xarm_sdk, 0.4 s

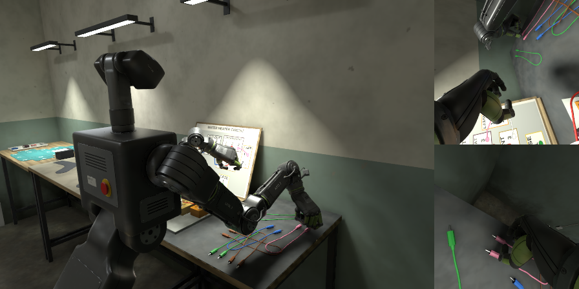R 564 -291 22, 1 15 -99, -10 -98 -15, 12, tips 17 28 107, 17 66 107, 7 43 74, -10 41 67, -21 39 60. L 538 46 193, 61 20 -77, -33 95 -1, 12, tips 17 -28 107, 17 -66 108, 6 -43 74, -10 -40 67, -22 -39 59. Base. Camera -388 -733 564, 72 66 -21, 67 -74 -4
right.set_servo_cartesian([564.3, -291.1, 22.0, -171.2, 0.1, -5.9])
right.set_gripper_position(104)
right.move_thumb(17.2, 27.9, 106.8)
right.move_index(17.4, 66.1, 107.4)
right.move_middle(6.6, 43.3, 74.0)
right.move_ring(-9.7, 40.5, 66.5)
right.move_little(-20.9, 38.7, 59.8)
left.set_servo_cartesian([538.2, 45.6, 192.8, -179.5, 39.8, -160.6])
left.set_gripper_position(106)
left.move_thumb(17.2, -28.1, 106.7)
left.move_index(17.4, -66.5, 107.7)
left.move_middle(6.1, -43.5, 73.9)
left.move_ring(-10.0, -39.8, 66.6)
left.move_little(-21.5, -38.8, 59.5)
base.move(0.0, 0.0, 0.0)

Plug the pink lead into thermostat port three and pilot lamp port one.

right.set_servo_cartesian([563.0, -290.1, -2.5, -171.1, 0.1, -6.0])
right.set_gripper_position(109)
right.move_thumb(17.2, 27.3, 107.1)
right.move_index(17.2, 65.8, 107.3)
right.move_middle(6.6, 43.7, 73.5)
right.move_ring(-9.7, 40.6, 65.9)
right.move_little(-20.7, 38.6, 59.8)
left.set_servo_cartesian([538.3, 45.4, 192.9, -179.5, 39.8, -160.6])
left.set_gripper_position(108)
left.move_thumb(17.9, -27.2, 106.5)
left.move_index(17.6, -66.6, 107.8)
left.move_middle(6.0, -43.6, 74.1)
left.move_ring(-10.0, -39.9, 66.4)
left.move_little(-21.3, -38.7, 59.5)
base.move(-0.2, -0.1, 0.0)
